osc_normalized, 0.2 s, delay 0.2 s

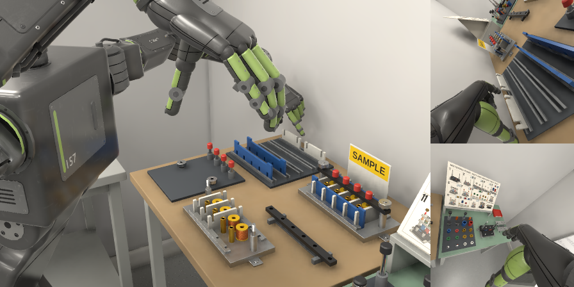R 425 -219 1335, 0 0 -100, 100 0 0, 96, tips 15 -12 123, 21 106 124, 4 106 125, -13 107 122, -28 104 102. L 393 693 922, 24 23 -94, -70 71 0, 69, tips 15 10 124, 15 -103 125, 6 -44 74, -10 -41 66, -21 -39 59. Base. Camera 563 -725 1542, -25 87 -43, 96 27 -3

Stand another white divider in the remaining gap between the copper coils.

[0.000, 0.000, 0.000, 0.000, 0.000, 0.000, -1.00, 0.000, 0.000, 0.000, 0.000, 0.000, 0.000, 0.000, 0.000, 0.000, 0.000, 0.000, 0.000, 0.000, 0.000, 0.000, 0.000, 0.000, 0.000, 0.000, 0.000, 0.000, -0.43, 0.000, 0.000, 0.000, 0.000, 0.000, 0.000, 0.000, 0.000, 0.000, 0.000, 0.000, 0.000, 0.000, 0.000, 0.000, 0.000, 0.000, 0.000]
